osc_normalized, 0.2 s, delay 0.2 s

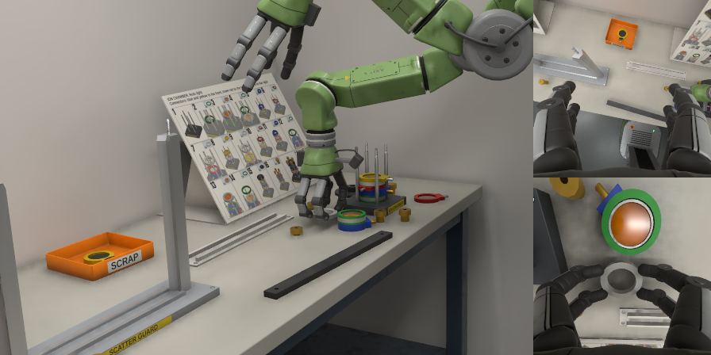R 549 0 13, 0 0 -100, -6 100 0, 42, tips 18 -30 132, 18 28 130, -18 27 130, -18 -28 131. L 470 322 348, 46 8 -88, 17 -99 0, 126, tips 18 74 147, 18 -74 147, -18 -74 147, -18 74 147. Base. Camera -234 1352 478, 55 -80 -23, -83 -55 -5

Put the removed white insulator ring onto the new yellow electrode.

[-0.025, -0.075, 0.271, 0.001, 0.006, 0.202, 0.58, 0.000, 0.000, 0.000, 0.000, 0.000, 0.000, 0.000, 0.000, 0.000, 0.000, 0.000, 0.000, -0.002, 0.000, 0.001, 0.000, 0.000, 0.000, -1.00, 0.000, 0.000, 0.000, 0.000, 0.000, 0.000, 0.000, 0.000, 0.000, 0.000, 0.000, 0.000, 0.000, 0.000, 0.000]
